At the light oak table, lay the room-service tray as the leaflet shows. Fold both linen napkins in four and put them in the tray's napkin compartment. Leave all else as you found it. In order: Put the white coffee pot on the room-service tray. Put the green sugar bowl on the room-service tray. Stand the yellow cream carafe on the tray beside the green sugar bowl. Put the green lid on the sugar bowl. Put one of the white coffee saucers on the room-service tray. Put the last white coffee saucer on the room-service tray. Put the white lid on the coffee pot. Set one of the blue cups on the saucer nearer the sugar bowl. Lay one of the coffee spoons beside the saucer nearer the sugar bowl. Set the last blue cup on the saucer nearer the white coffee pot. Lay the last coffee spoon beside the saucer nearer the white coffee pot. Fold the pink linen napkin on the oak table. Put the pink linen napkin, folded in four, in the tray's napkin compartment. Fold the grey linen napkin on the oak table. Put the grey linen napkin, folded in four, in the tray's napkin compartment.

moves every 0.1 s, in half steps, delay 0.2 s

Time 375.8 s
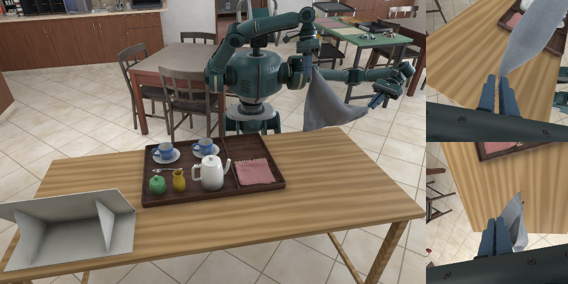C533 R590608531506595469482531593002e520577576 L668651540431562462452500588012e683649624

hold
hold
hold
hold
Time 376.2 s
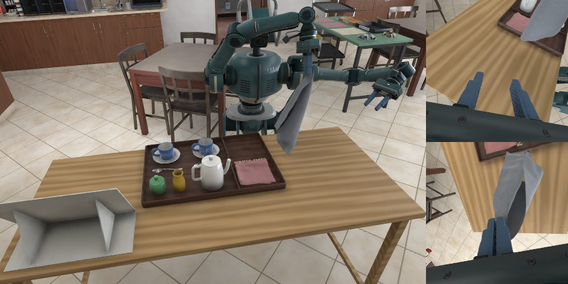C533 R590608531506595469482531593002e520577576 L668651540431562462452500588048e683649624

hold
hold
hold
hold
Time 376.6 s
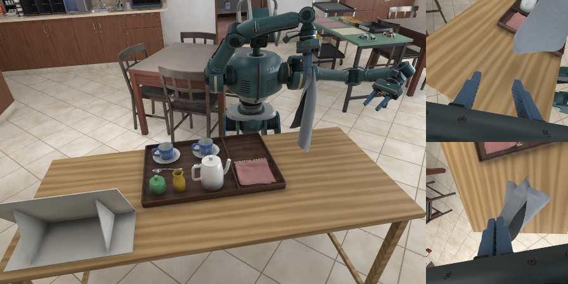C533 R590608531506595469482531593002e520577576 L668651540431562462452500588050e683649624

hold
hold
hold
R497498499 L497500499 B500501500
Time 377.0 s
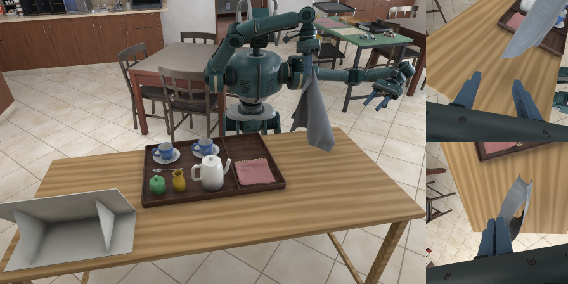C533 R590608531506595469482531593002e520577576 L668651540431562462452500588050e683649624

R493498498 L492500497 B499503501
R486500497 L487500494 B499505502
R483500496e484490504 L485500493 B499507502
R479500495501502502500 L480500493500502500500 B499509503
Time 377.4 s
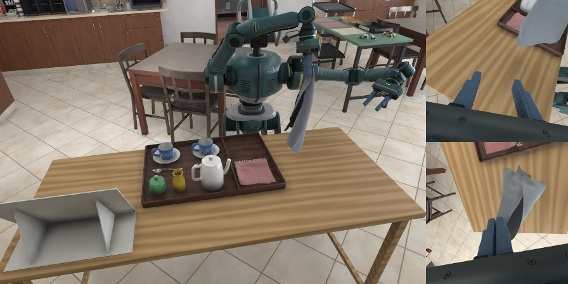C533 R590608531506595470482531593002e520577576 L668651540431562462452500588050e683649625

R474500495 L475500490 B498511503
R472500494 L472500489 B497512504
R467500493498502501500 L468500489500502500500 B497513504
R465500492 L465500487 B497514505
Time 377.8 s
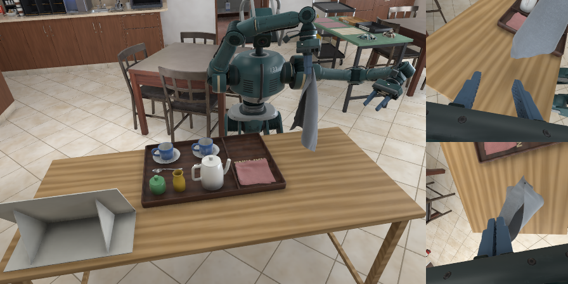C533 R590608531505595470482530594002e520575576 L668651540431562462452500588050e687649626

R464498490500502500500 L465502486 B497515505
R464500490 L465500486501502502500 B497516505
R463500493500502500500 L463500486 B498516505
R462500491 L465500487500502500500 B498515505
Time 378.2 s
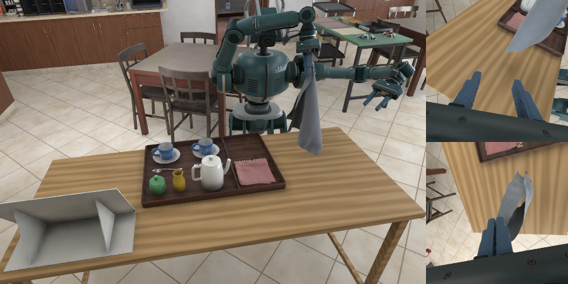C533 R590608531505595469482531593002e520573576 L668651540431562462451500587050e694647628

R465498492500502500500 L465500487 B497514505
R467500493500502500500 L468498489498502501500 B497513504
R472500494500502500500 L472500489 B498512504
R476500492 L475500490500502500500 B498511503
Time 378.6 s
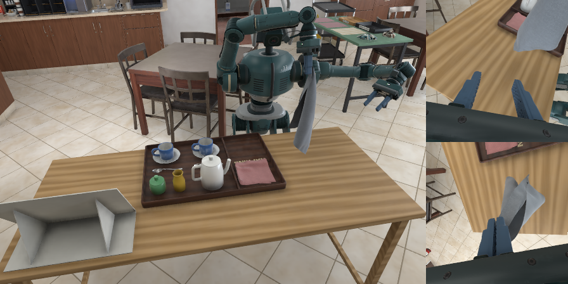C533 R590608531505595470482531593002e519572576 L669651540431562462451499587050e701645630

R478500493 L479500491 B498509503
R482498498500502500500 L483500496 B499507502
R489498498 L489500498 B499505502
R495500498 L495500498
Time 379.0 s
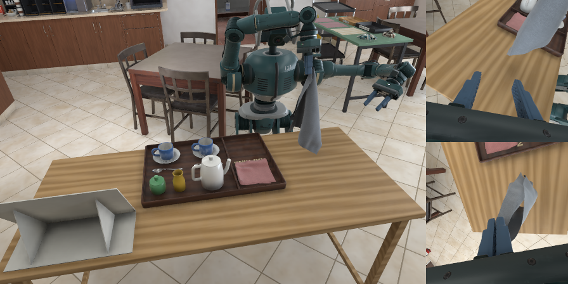C533 R590608531505595470481531593002e520572576 L669651540431562462452500588050e706643631

R497502499 L497500499
R496500500 L496500500 B500501500
R495500498 L495500498 B500502500
R496500500 L497500497 B500503501
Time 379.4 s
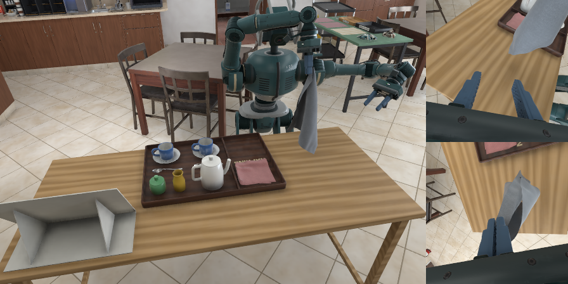C533 R591608531505595470482531593002e520572577 L669651540431562462451500587050e707643632

R493500498e494496507 L492500497 B499504501
R489498498 L488500496500502500500 B499504501
R487498499 L488500496 B499505502
R486500497 L485500495 B499506502
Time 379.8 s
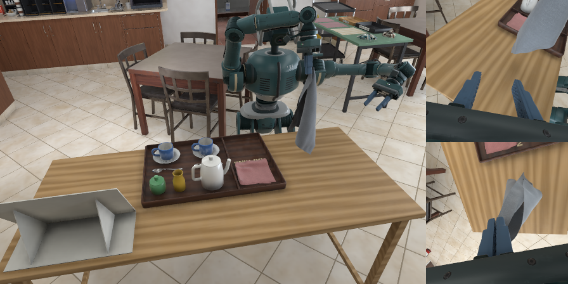C533 R590608531505595470482531593002e520571577 L669651540431562462451500587050e708642632

R485500495500502500500 L485500493 B499507502
R483500496 L483500494 B499508502
R479500495 L480500493500502500500 B498508503
R479500495 L479500491 B498508503
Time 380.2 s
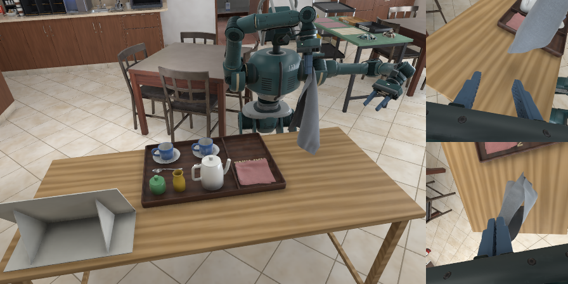C533 R590608531505595470482531593002e520571578 L669651540431562462451500587050e711641632

R477500496498502501500 L477500491 B498509503
R476500494 L477500491 B498510503
R478500493 L477500491500502500500 B498510503
R476500494 L477500491 B499510503
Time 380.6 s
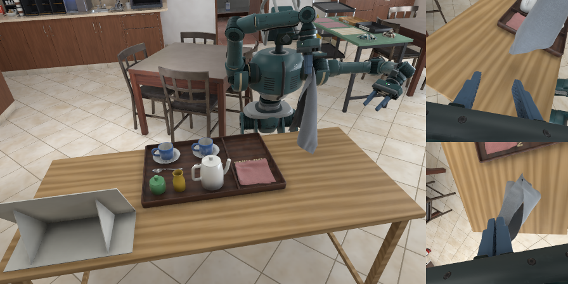C533 R590608531505595469482531593002e520571578 L668651540431562462452500587050e715639632

R474500493500502500500 L475500490 B499511503
R474500493 L475500490 B498511504
R474500495500502500500 L476500492500502500500 B497511504
R474498495 L476498492 B498510503
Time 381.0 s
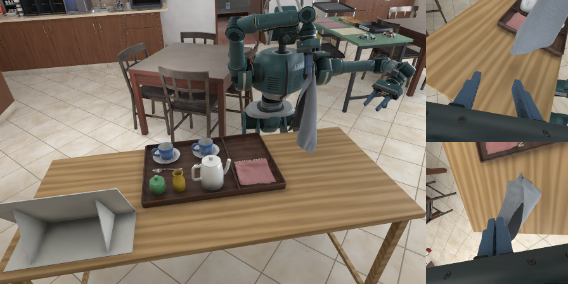C533 R590608531505595469482531593002e521572579 L669651540431562462452500587050e719636632

R474498493e481498507 L475500490 B498510503
R476500492500502500500 L474500488 B498510503
R477500496 L477500491500502500500 B498510503
R477500496 L477500491 B498510503
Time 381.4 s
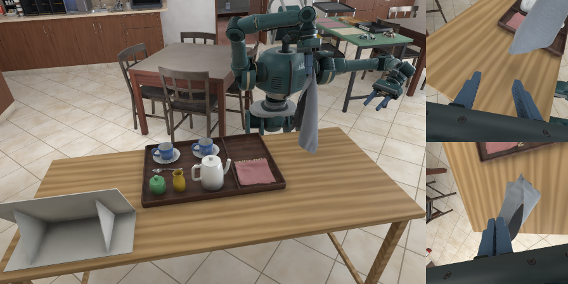C533 R590608531505595469482531593002e521572580 L669651540431562462451500587050e724634632

R478500493 L477500491 B498509503
R479500495500502500500 L480500493e496480491 B499509503
R480500497 L483500494500502500500e498482490 B499508503
R483500494 L485498493 B499507503
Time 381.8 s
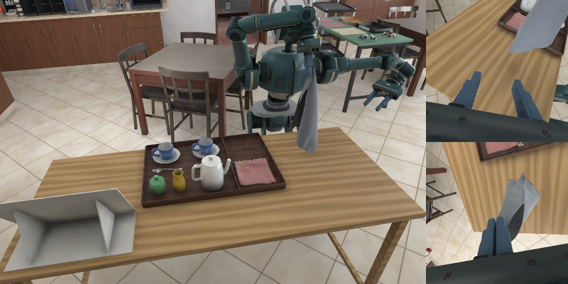C533 R591608531505595469481531593002e522572581 L669651540431562462451500587050e728631632

R485500495 L483502494 B499506502
R486500497 L485500495 B499506502
R486500497 L488500496 B499506502
R489500498500502500500 L490500497 B499505501
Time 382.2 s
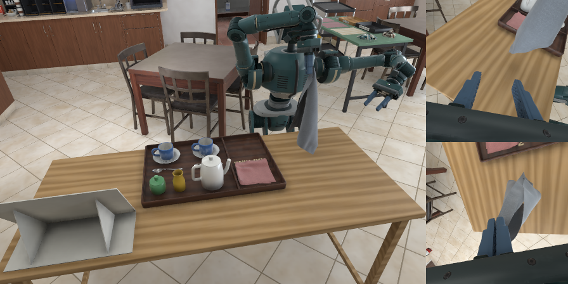C533 R591608531505595469482531593002e522573581 L669651540431562462451500587050e731628631

R493500498 L492500497 B499503501
R495500498 L494500496 B499502501
R496500500 L495498498501502502500
B500501500
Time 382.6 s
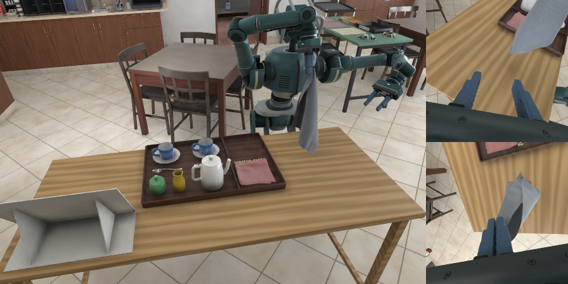C533 R591608531505595470482531593002e523573582 L669651540431562462451500587050e733627631

L500500500500500500500
hold
hold
hold
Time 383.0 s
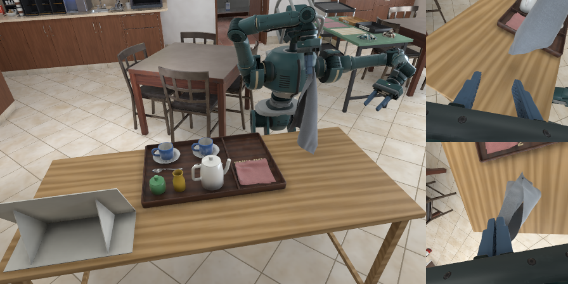C533 R591608531505595470482531593002e523573582 L669651540431562462452499587050e733626631

hold
hold
hold
hold
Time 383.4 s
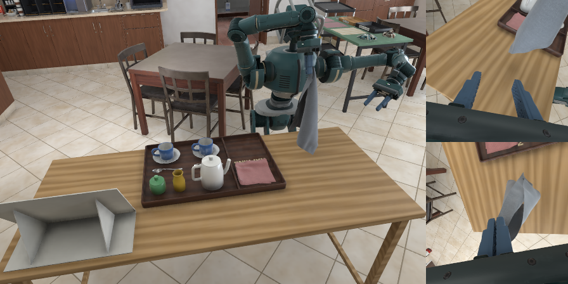C533 R591608531505595470482531593002e523573582 L669651540431562462451499587050e733626631

hold
hold
hold
hold
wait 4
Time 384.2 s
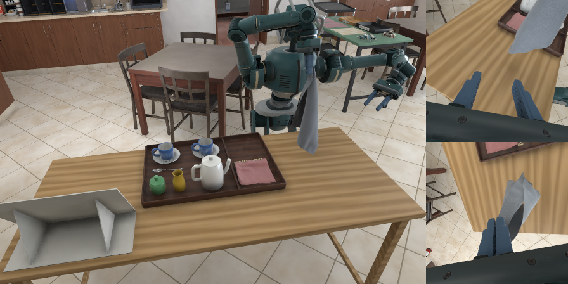C533 R591608531505595470482531593002e523573582 L669651540431562462451499587050e733626631

hold
hold
hold
hold
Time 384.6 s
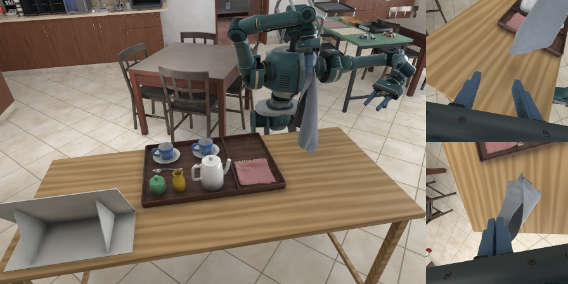C533 R591608531505595470482531593002e523573582 L669651540431562462451499587050e733626631

hold
R500500500499506498500 L498502501499500503500
R501500497500512496500 L497504503
R503498497502520493500 L498508505498498505500
R503498497502524493500 L495508504496498506500
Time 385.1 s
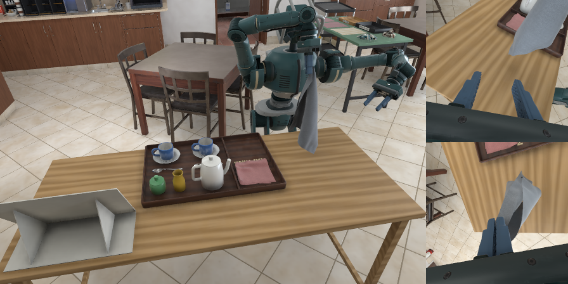C533 R591608531505595469485531594002e523573582 L669651540430561462451499587050e733627631

R503500497502528493500 L493510505494500507500
R503500497503528490500 L493510505495500508500
R502498495502528489500 L493510505497498508500
R502498495501528491500 L491510505497498508500
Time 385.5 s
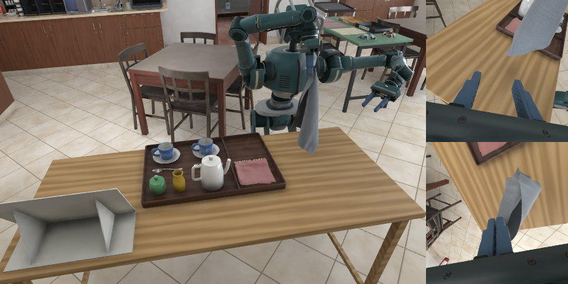C533 R591608530505595470504530595002e524573583 L668653541428556459451500587050e733629633

R502498495501528491500 L491510505495498508500
R503498497503528490500 L493512505495498508500
R503498497503528490500 L491512505496500506500
R503498497501528491500e504502494 L491510504496500506500
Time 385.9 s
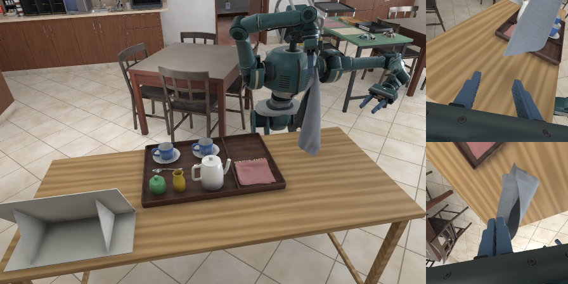C533 R592607529506595469526528592002e525572583 L666655542425550457450500586050e734632636

R502500495502526493500 L491510504496500506500
R500500496503526492500 L491510504497498508500
R503498497503528490500 L491510504497498508500
R503498497501528491500 L491510504496500506500
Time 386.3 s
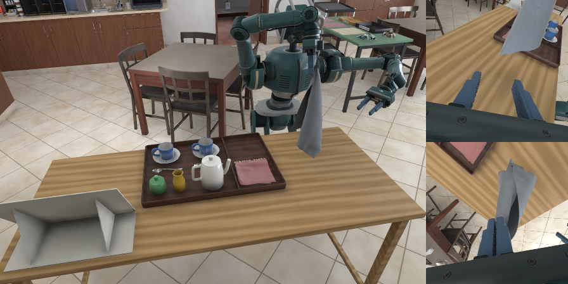C533 R592607529505595470546525585002e526572583 L664658543423545455449500586050e734635638

R502498495501526491500 L489512504496500506500
R502498495501528491500 L488512502496498506500
R503498497503528490500e505500496 L486510503496498506500
R503500497503528490500e502506489 L486510503498500507500
